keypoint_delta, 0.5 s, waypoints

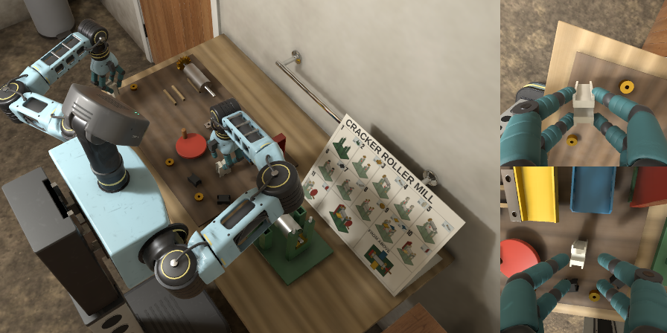R -82 1191 862, -7 99 8, 63 10 -77, 33, tips 19 -25 131, 19 24 131, -19 25 131, -19 -25 131. L -476 1200 1172, 0 100 0, 61 0 79, 17, tips 19 17 130, 19 -17 131, -19 -16 131, -19 17 130. Base. Camera 2119, 0 82 57, 100 1 0

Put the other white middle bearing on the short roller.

R492518508501498511500501499t500500501i500500500m500500500r500500500 L500500500491500487509499511t500484493i500527486m500526487r500475488 B500500500
